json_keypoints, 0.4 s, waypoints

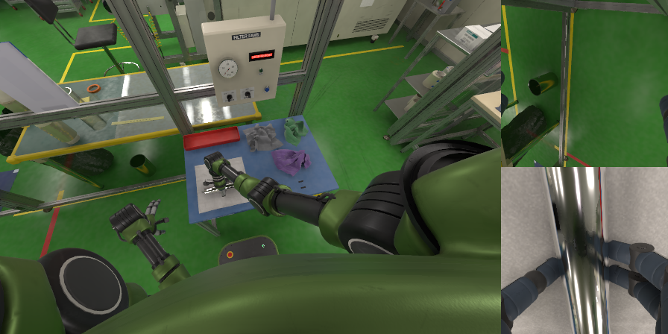R 480 57 823, 11 0 -99, 99 0 11, 36, tips 0 -27 144, 12 26 146, -12 26 146. L 358 361 933, 50 0 -87, -87 0 -50, 126, tips 0 75 145, 12 -74 147, -12 -74 147. Base. Camera 95 -14 1753, 45 -11 -88, -23 -97 0
{"right": {"points": [466.5, 57.2, 942.0, 452.3, 57.0, 819.7, 507.4, 56.9, 825.8], "thumb": [0.0, -26.9, 144.5], "index": [11.5, 25.7, 146.0], "middle": [-11.5, 25.8, 146.1]}, "left": {"points": [297.7, 360.6, 1036.4, 294.6, 360.9, 895.9, 421.1, 360.3, 969.2], "thumb": [0.0, 75.2, 145.4], "index": [11.5, -74.1, 146.5], "middle": [-11.5, -74.1, 146.5]}, "base": [0.0, 0.0, 0.000]}

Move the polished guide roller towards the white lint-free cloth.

{"right": {"points": [467.1, 57.7, 940.9, 447.3, 57.7, 818.0, 513.6, 57.6, 825.4], "thumb": [0.0, -33.7, 144.5], "index": [11.5, 32.1, 146.1], "middle": [-11.5, 32.1, 146.1]}, "left": {"points": [298.9, 360.3, 1036.6, 294.8, 360.7, 896.2, 421.7, 361.1, 968.5]}, "base": [0.3, 0.5, 0.001]}
